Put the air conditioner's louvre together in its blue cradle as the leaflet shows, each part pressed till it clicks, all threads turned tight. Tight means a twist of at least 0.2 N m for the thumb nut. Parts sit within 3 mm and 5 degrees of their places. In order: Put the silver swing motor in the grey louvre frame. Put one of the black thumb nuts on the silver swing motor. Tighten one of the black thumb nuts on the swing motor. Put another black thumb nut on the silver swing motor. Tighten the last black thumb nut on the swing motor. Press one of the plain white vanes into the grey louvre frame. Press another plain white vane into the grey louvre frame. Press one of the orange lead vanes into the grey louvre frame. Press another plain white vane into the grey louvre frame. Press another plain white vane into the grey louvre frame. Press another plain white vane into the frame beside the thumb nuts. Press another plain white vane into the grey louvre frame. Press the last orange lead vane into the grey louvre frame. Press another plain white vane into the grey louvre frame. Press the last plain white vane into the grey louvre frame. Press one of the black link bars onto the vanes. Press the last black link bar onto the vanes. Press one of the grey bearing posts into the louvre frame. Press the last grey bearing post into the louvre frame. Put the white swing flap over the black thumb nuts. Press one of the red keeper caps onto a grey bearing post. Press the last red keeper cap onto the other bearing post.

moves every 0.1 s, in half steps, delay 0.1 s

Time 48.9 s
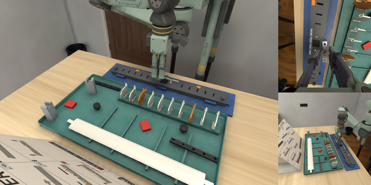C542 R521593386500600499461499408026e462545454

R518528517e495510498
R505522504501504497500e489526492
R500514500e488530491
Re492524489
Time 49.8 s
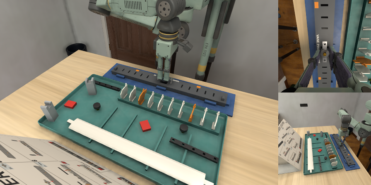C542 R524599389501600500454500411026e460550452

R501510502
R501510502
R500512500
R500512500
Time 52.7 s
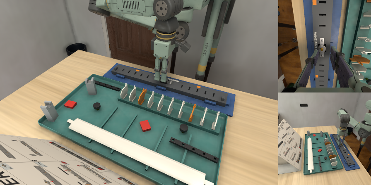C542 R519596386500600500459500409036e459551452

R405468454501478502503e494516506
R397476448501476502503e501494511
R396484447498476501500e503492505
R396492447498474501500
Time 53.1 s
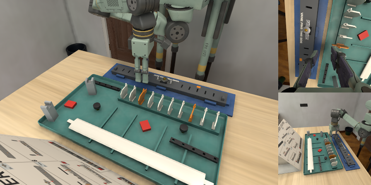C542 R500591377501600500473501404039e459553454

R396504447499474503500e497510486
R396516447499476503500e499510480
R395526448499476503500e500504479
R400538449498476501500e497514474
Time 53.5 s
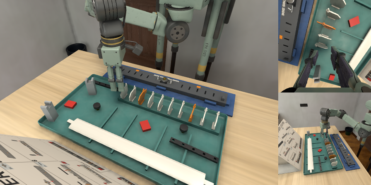C542 R476593365501600501493501400039e458555450

R411542452498478501500
R436542466499484503500
R461538478499490503500
R480522488
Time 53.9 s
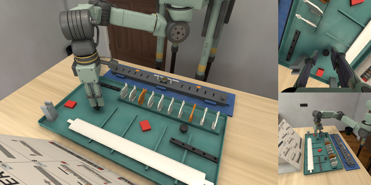C542 R462601358501600501504501400039e457559446

hold
hold
hold
R500502500
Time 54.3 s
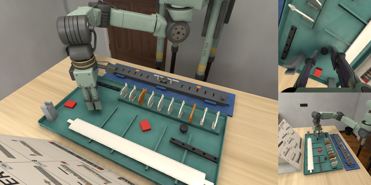C542 R461602357500600500505500400039e457560445

hold
hold
hold
R500512500
R501520502500500500484
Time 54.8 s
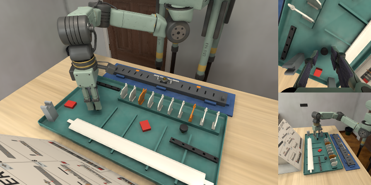C542 R461603357500600500505500400039e457561445

R501518502
hold
hold
R500500500
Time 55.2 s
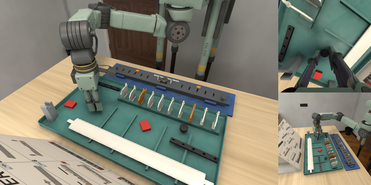C542 R461606357500600500505500400025e457562445

hold
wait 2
R513478507500488500495
R527454517500472500500
R555436534498448501500e511450528
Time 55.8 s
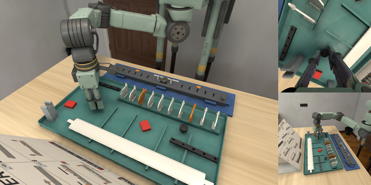C542 R464601358500600500515500401024e457560446

R576434548500426500500e512448539
R594434556500408500500
R601444561502400499500e507476530
R600464564504400498500e506478528
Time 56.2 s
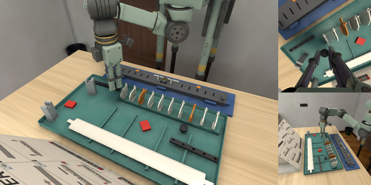C542 R482588369499600499569500427024e459552454

R605478564504396498500e501496518
R605496564502398499500e499504514
R601512561502400499500e498506508
R597522559504404498500e493518495
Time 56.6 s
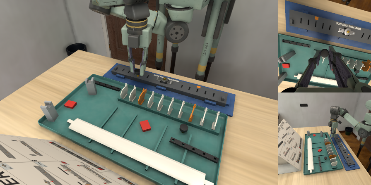C542 R503586383498600499600501492024e459551458

R588528555503410496500e489536479
R566532542503434496500
R541530526501460497500
R520528512502480499500
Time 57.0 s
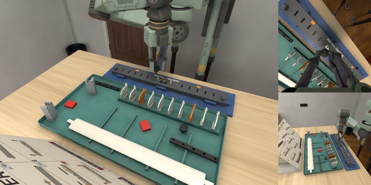C542 R517592391499600500592500538024e458556455

R508522502
R502514499
hold
hold
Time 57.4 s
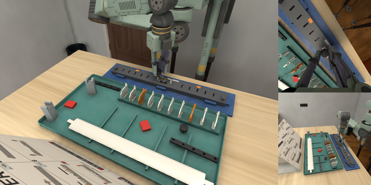C542 R518596392500600501590500544024e457559453

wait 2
R500502500
R500506500
R498510501497500499500
R498512501
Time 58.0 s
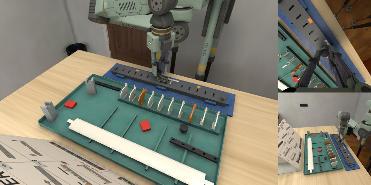C542 R518597392500600500590500543024e456560454

R500512500
R502512499
R500508500
R500504500
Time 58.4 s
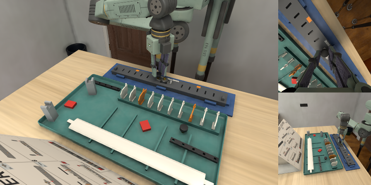C542 R518599392500600499590500543024e456562454

hold
hold
R500502500500548500500e508468519
R500502500500596500500
R500502500500618500500e524426541
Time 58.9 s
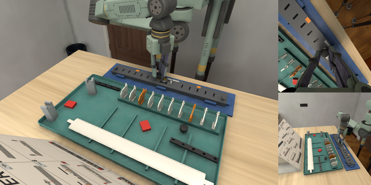C542 R518599392500600499598500522024e457556457

R500502500502618499500e525434534
R500502500502620499500e515464519
R500502500500622500500e505490504
R500502500500622500500e498502501
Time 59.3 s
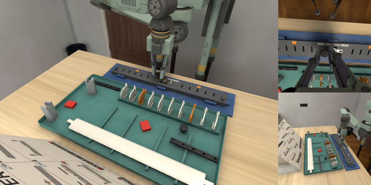C542 R518599392500600500580500440024e461547462

R500502500500618500500e497504499
R500502500500618500500e502494504
R500502500500618500500e502494504
R498502501500618500500e499502503
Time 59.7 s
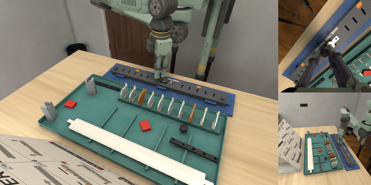C542 R518599392500600500517500401024e461547462

R498502501500618500500e496510497
R498502501500618500500e498502501
R498502501500620500500e501498502
R498502501500618500500e501500502
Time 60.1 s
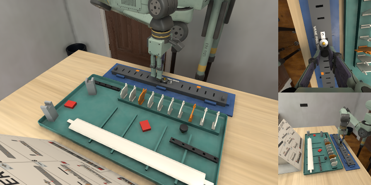C542 R518599392500600500429500430024e461547462

R498502501500622500500e500504500
R498502501500618500500e500502500
R498502501500618500500e497504499
R498502501500622500500e497504499
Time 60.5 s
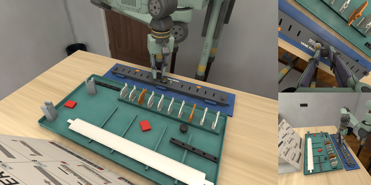C542 R518599392500600500400500509024e461547462

R498502501500618500500e501496502
R498502501500618500500e502496504
R501502502500620500500e498504501
R500502500499622498500e495514496
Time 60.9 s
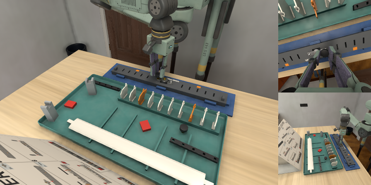C542 R518599392500600500442500582024e461547462

R500502500499618498500e499500503
R500502500500616500500e503490505
R500502500500610500500
R500502500500572500500
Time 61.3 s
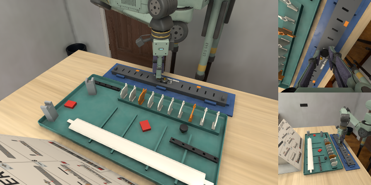C542 R518599392500600500514500599024e461546462

R500502500500528500500
hold
hold
R500500500500450500510e480538484
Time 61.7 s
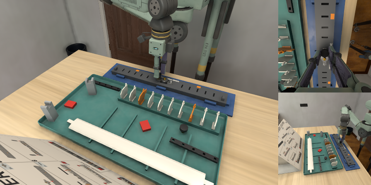C542 R518599392500600500545500589024e464541464

R500500500500400500509
R500500500500376500500
R500500500500378500500
R500500500500378500500e489538479
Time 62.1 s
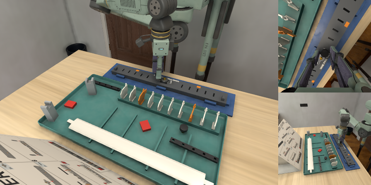C542 R518599392500600499489501599033e459552459

R500500500500376500500e499512489
R500498500501378502500e499498498
R502500499500376500500e502494499
R500500500500378500500e502492504
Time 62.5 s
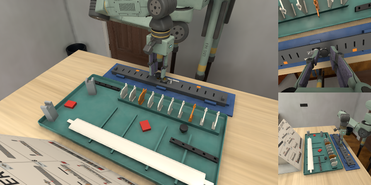C542 R518599392500600500410500544033e457557456

R500500500500380500500e499504498
R500500500498378501500e499506498
R500500500500378500500e501496502
R500500500500376500500e500498500
